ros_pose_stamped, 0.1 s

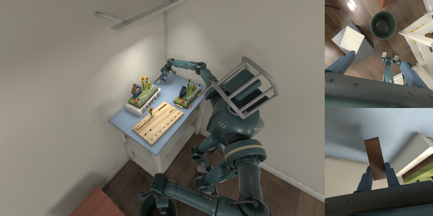R 410 -744 101, 50 -4 -86, 8 100 1, 29. L 459 340 239, 0 0 -100, 0 -100 0, 110. Base. Camera 427 508 1060, 0 -66 -75, -100 7 -6
right_pose: {position: {x: 0.4100, y: -0.7436, z: 0.1013}, orientation: {x: 0.039, y: 0.965, z: -0.008, w: 0.261}}
right_gripper: {position: 0.0289}
left_pose: {position: {x: 0.4595, y: 0.3405, z: 0.2392}, orientation: {x: -1.000, y: 0.000, z: 0.000, w: 0.000}}
left_gripper: {position: 0.1100}
base: {forward: 0.0000, left: 0.0000, turn_left: 0.000}

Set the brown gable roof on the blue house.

right_pose: {position: {x: 0.3943, y: -0.7119, z: 0.1413}, orientation: {x: -0.012, y: 0.966, z: 0.005, w: 0.257}}
right_gripper: {position: 0.0000}
left_pose: {position: {x: 0.4593, y: 0.3406, z: 0.2392}, orientation: {x: -1.000, y: 0.000, z: 0.000, w: 0.000}}
base: {forward: -0.0002, left: 0.0000, turn_left: 0.000}
